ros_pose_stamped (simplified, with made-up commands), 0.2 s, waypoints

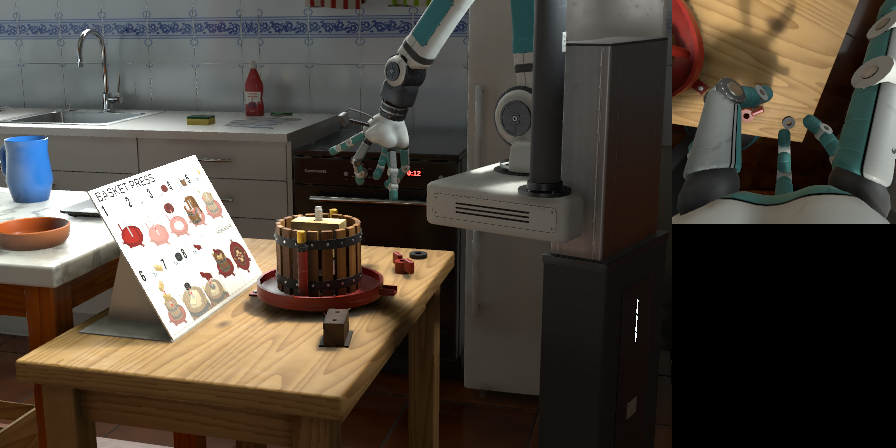R 460 -26 199, 34 1 -94, -23 -97 -9, 53, tips 0 -35 147, 113 -37 129, 20 28 147, -20 29 147, -113 -36 129. Base. Camera -782 1650 578, 61 -76 -23, -78 -62 -2
pose: {position: {x: 0.4604, y: -0.0262, z: 0.1991}, orientation: {x: -0.978, y: 0.121, z: -0.170, w: 0.024}}
gripper: {position: 0.0534}
thumb: {thumb_x: 0.0000, thumb_y: -0.0347, thumb_z: 0.1467}
index: {index_x: 0.1127, index_y: -0.0368, index_z: 0.1293}
middle: {middle_x: 0.0201, middle_y: 0.0280, middle_z: 0.1466}
ring: {ring_x: -0.0202, ring_y: 0.0285, ring_z: 0.1466}
little: {little_x: -0.1130, little_y: -0.0362, little_z: 0.1290}
base: {forward: 0.0000, left: 0.0000, turn_left: 0.000}

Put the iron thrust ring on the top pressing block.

pose: {position: {x: 0.4451, y: -0.0652, z: 0.1512}, orientation: {x: -0.977, y: 0.180, z: -0.110, w: 0.019}}
gripper: {position: 0.0539}
thumb: {thumb_x: 0.0000, thumb_y: -0.0355, thumb_z: 0.1462}
index: {index_x: 0.1128, index_y: -0.0370, index_z: 0.1292}
middle: {middle_x: 0.0201, middle_y: 0.0280, middle_z: 0.1467}
ring: {ring_x: -0.0202, ring_y: 0.0287, ring_z: 0.1467}
little: {little_x: -0.1125, little_y: -0.0368, little_z: 0.1294}
